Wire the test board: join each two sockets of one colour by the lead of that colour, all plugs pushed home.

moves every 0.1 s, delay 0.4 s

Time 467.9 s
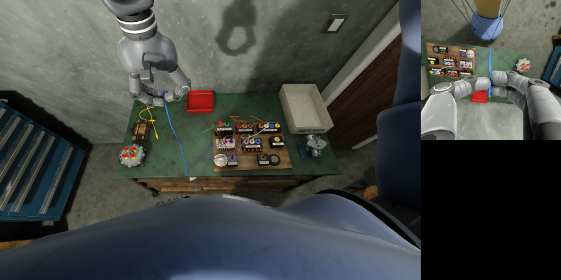C562 R470587326500600500400500490000t500488659i515509660m485513661e570486363 E500562

hold
hold
hold
hold
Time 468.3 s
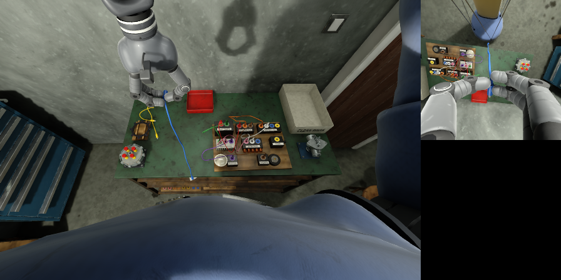C562 R470587326500600500400500490000t500488659i515509660m485513661e570486363 E500562

hold
hold
hold
hold
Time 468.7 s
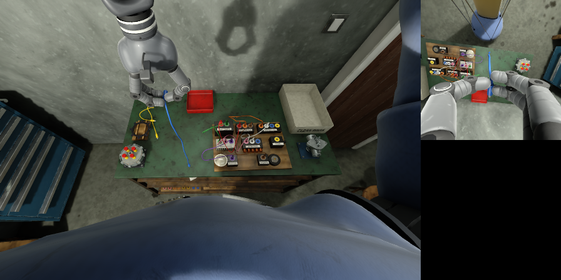C562 R470587326500600500400500490000t500488659i515509660m485513661e570486363 E500562

hold
hold
hold
hold
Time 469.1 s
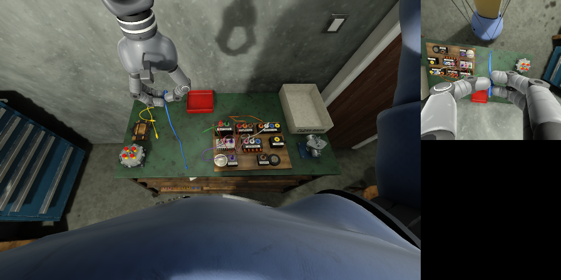C562 R470587326500600500400500490000t500488659i515509660m485513661e570486363 E500562

hold
hold
hold
hold
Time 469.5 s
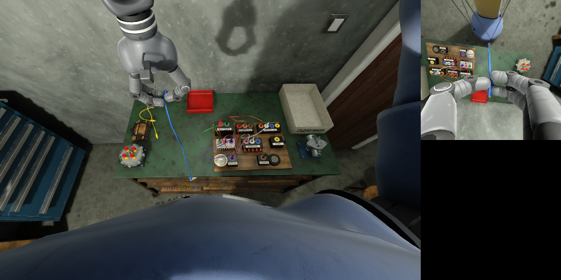C562 R470587326500600500400500490000t500488659i515509660m485513661e570486363 E500562

hold
hold
hold
hold
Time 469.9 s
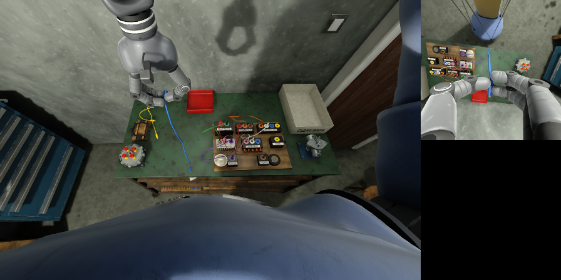C562 R470587326500600500400500490000t500488659i515509660m485513661e570486363 E500562

hold
hold
hold
hold
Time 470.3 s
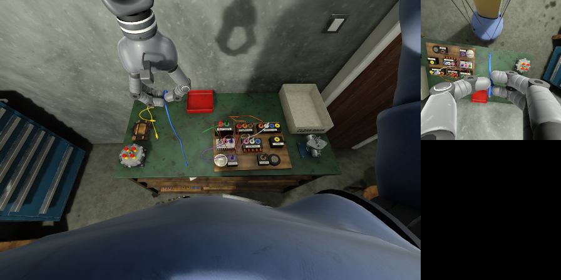C562 R470587326500600500400500490000t500488659i515509660m485513661e570486363 E500562

hold
hold
hold
hold
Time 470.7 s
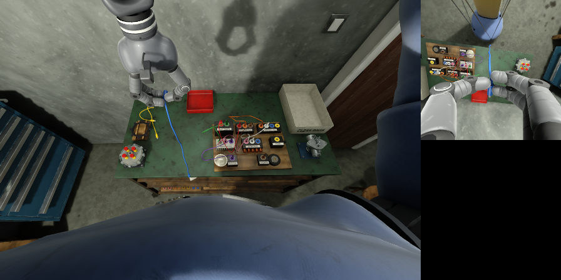C562 R470587326500600500400500490000t500488659i515509660m485513661e570486363 E500562

hold
hold
hold
hold
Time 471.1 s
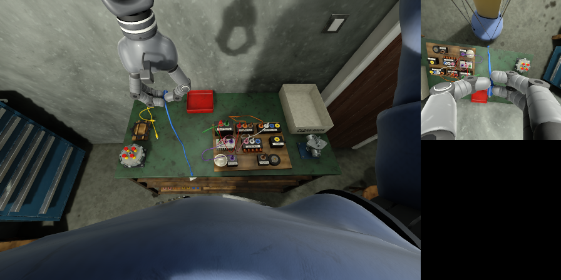C562 R470587326500600500400500490000t500488659i515509660m485513661e570486363 E500562

R498490501501501500500e506485491
R497483506501503500500e509469482
R495486512503507501500t500506497e510468481
R495494518505511502500e509473483
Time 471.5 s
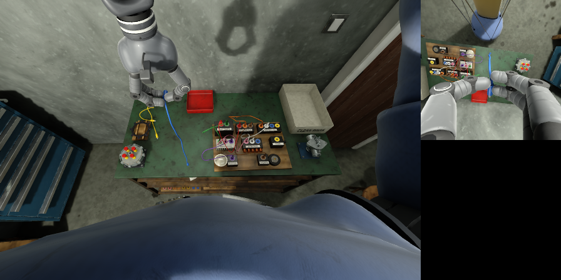C562 R470587326500600500400500490000t500488659i515509660m485513661e570486363 E500562

R495497525505513503500e509472480
R496497530506515504500t500507496i500496498m500492497e510479484
R498497532507516505500t500508495i500495497m500491496e511493494
R499498533507517506500t500510494i500494496m500490495e512503500
